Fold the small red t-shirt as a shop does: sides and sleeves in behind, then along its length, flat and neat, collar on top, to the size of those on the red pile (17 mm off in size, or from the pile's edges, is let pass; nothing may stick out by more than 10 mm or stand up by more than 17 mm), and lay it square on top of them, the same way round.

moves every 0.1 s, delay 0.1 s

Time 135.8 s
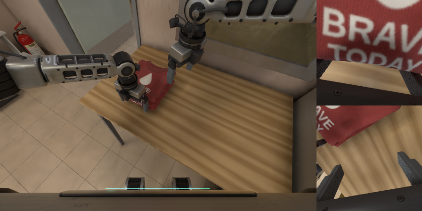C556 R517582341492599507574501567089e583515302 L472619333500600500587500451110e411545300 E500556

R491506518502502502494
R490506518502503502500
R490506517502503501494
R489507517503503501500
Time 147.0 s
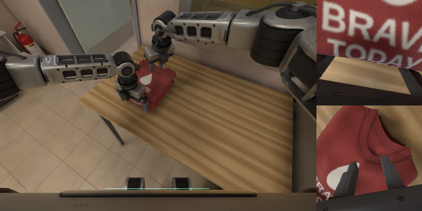C556 R497599370484596524587502550040e557530309 L472619333500600500587500450110e411545300 E500556

R508498495499506503500e514493499
R509498496500506503495
R510498496500506503500
R510498495499506504497
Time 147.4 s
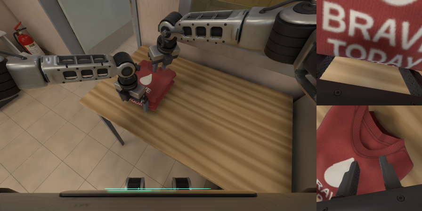C556 R500599368482595525591506542035e563528308 L472619333500600500587500450110e411545300 E500556

R511498494499507504500
R511498494500507504497
R512498495500508504500
R512498494499508504496
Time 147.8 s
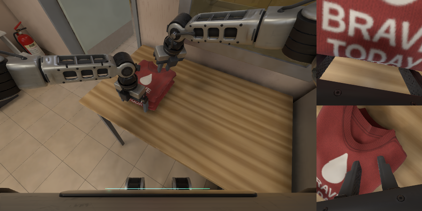C556 R505598365479594526594512531029e571527307 L472619333500600500587500450110e411545300 E500556

R512499494499508504500
R512500494500508505497
R513501494500508505500
R513501493499508505497
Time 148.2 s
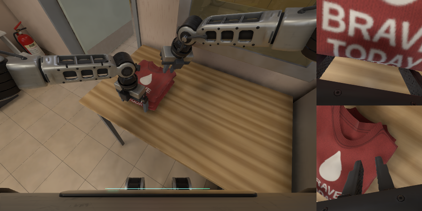C556 R511598362476593529596519520022e579526304 L472619333500600500587500450110e411545300 E500556

R513502493499508504500
R513503494499508504496
R513503494499508505500
R512503494499508505497
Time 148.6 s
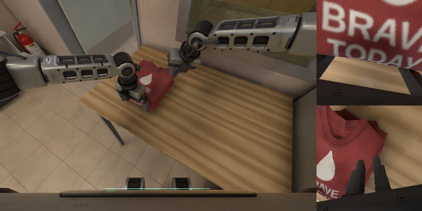C556 R517599359473591531596526507015e587527301 L472619333500600500587500450110e411545300 E500556

R512504494500508504500
R512505494500508504500
R512505494499508504500
R512505495499507504496
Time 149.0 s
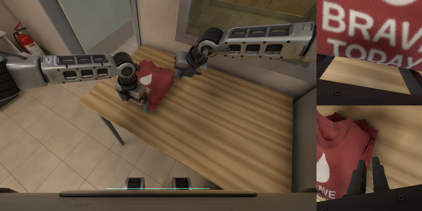C556 R522600357471590534594532495012e593528298 L472619333500600500587500450110e411545300 E500556

R511505495500507504500
R511505495500507504500
R510505495499506504500
R509505495499506503494
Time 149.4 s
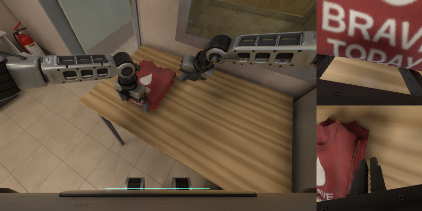C556 R527603355469588536591538486006e598530294 L472619333500600500587500450110e411545300 E500556

R508505496500506503500
R508505496500505503500
R507504496500504502500
R506503497500504502500
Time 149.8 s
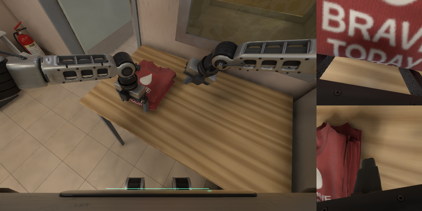C556 R530605353469587538588542479000e601531291 L472619333500600500587500450110e411545300 E500556

R504502499
hold
hold
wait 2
Re500498501 Le499500501
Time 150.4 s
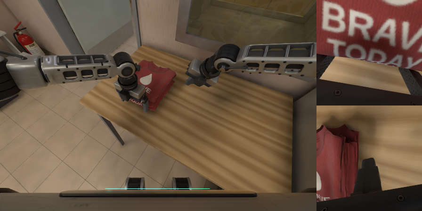C556 R531605353468586539587543477000e602532291 L472619333500600500587500450110e411545300 E500556

R500499500e500500501 Le499502501
Re502505499 L500499501e498505501
Re503508498 Le497507501
Re503510498 L500499500e497509501
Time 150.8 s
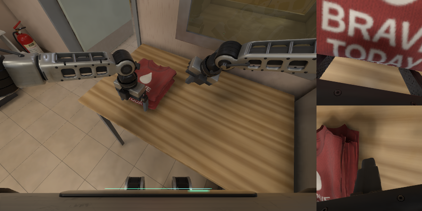C556 R531601353468586539587543477000e603529290 L472615333500600500587500450110e410543300 E500556

Re502510498 Le497510501
Re502510498 Le497510501
Re502510498 Le497510501
Re502510498 L500500500e498510500
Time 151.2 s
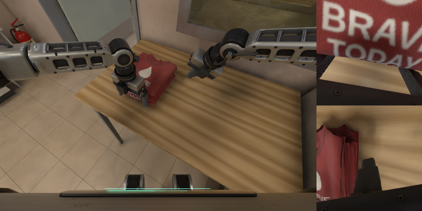C556 R531592352468586539587543477000e604525289 L472607333500600500587500450110e409539301 E500556

R500500500e501510499 Le498509500
R500501500e501508499 Le499507501
Re501507499
L500500500
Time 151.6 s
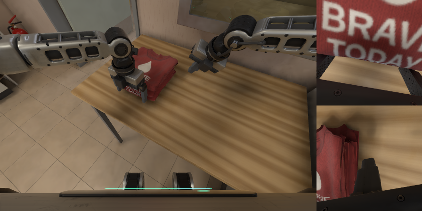C556 R531586353468586539587543477000e605522289 L472600333500600500587500450110e408536301 E500556

hold
hold
hold
hold
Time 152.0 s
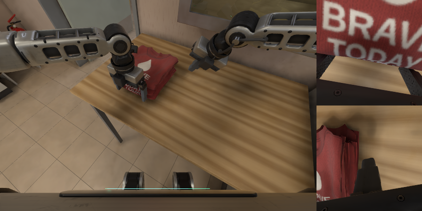C556 R531585353468586539587543477000e605522289 L472600333500600500587500450110e408535301 E500556

R501503501
R502506503500501500500
R502508505501501501500
R502508505
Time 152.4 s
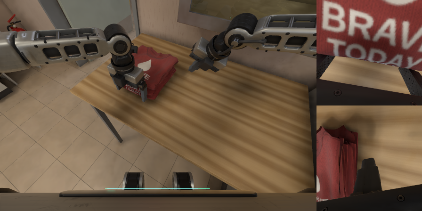C556 R531587354468586540587543476000e604523289 L472600333500600500587500450110e408535301 E500556

R503508505501501501500
R503508506
R503508507501501500500
R503508507501501501500
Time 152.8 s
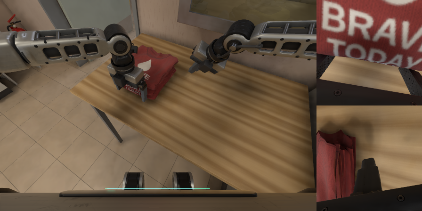C556 R533591356468585541586544476000e604525289 L472600333500600500587500450110e408535301 E500556

R503508507501501501500
R503509508501502501500
R502509508
R503508509501501500500
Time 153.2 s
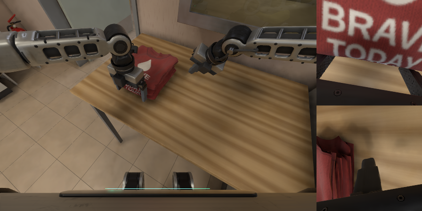C556 R534595360468584543585546475000e603527290 L472600333500600500587500450110e408535301 E500556

R503507509501501500500
R502507510501502501500
R502507511500502501500
R501507513500502500500
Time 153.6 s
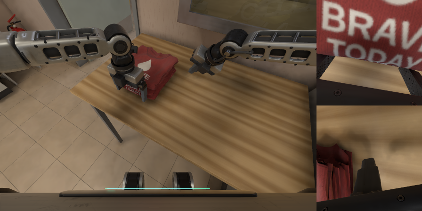C556 R535598364468584544584547473000e601529291 L472600333500600500587500450110e408535301 E500556

R500507514500502500500
R499506515500502501500
R498505516501502501500
R497505515501502500500
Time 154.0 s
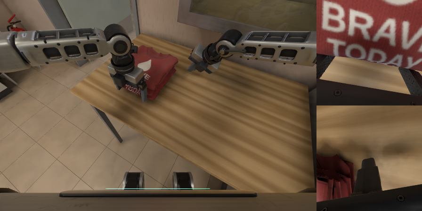C556 R535601371469583546583547471000e597532294 L472600333500600500587500450110e408535301 E500556

R495505513500502500500
R494503512
R493502512501500500500
R492502511
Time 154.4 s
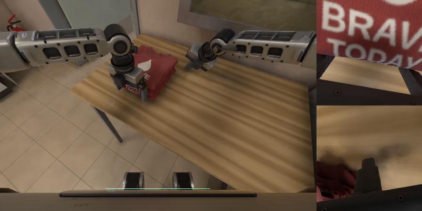C556 R532602376469583546583548470000e592533298 L472600333500600500587500450110e408535301 E500556

R490502511
R489502512501500500500
R488501512
R488501511
